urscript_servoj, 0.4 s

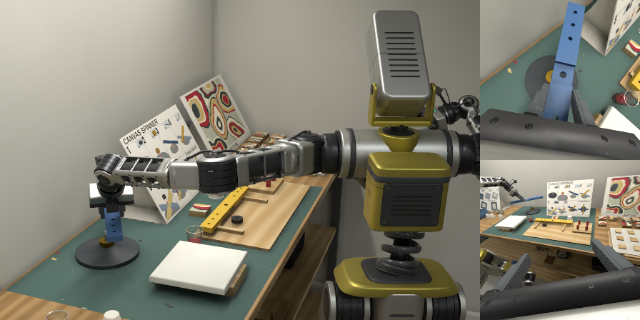R joints 46 38 -18 94 -67 87 -57, 465 -139 276, 0 94 -34, 99 4 11, 110. L joints 83 135 -95 76 -53 60 -58, 97 730 153, 56 13 -82, 22 -98 0, 39. Torso joints 389. Base. Camera -1421 424 877, 94 -2 -35, -2 -100 1
servoj([0.7983, 0.6695, -0.3085, 1.6324, -1.1675, 1.5130, -0.9875]) # right
rq_move(0) # right
servoj([1.4536, 2.3583, -1.6613, 1.3231, -0.9313, 1.0414, -1.0068]) # left
rq_move(164) # left
set_torso([0.389])
set_base([0.000, 0.000, 0.0000])

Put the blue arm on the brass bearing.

servoj([0.7974, 0.6697, -0.3082, 1.6325, -1.1675, 1.5130, -0.9878]) # right
servoj([1.4367, 2.3133, -1.7808, 1.3687, -0.9746, 0.8004, -0.7849]) # left
rq_move(255) # left
